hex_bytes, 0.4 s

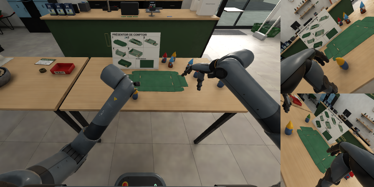R 285 390 445, -3 100 8, -42 -9 90, 96, tips 17 -13 122, 29 106 123, 6 107 125, -18 107 121. L -81 433 419, -1 100 5, -2 5 -100, 71, tips 17 -2 124, 27 -90 125, 6 -91 125, -16 -90 121. Base. Head 0 48. Camera 1343, 0 74 67, 100 0 0

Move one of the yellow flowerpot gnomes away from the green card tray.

8008008008008008000008008008008008008008008008008008008009AE5368758787FB81B6438017B480280380D8018007FD8007FB7FE800800800800800800
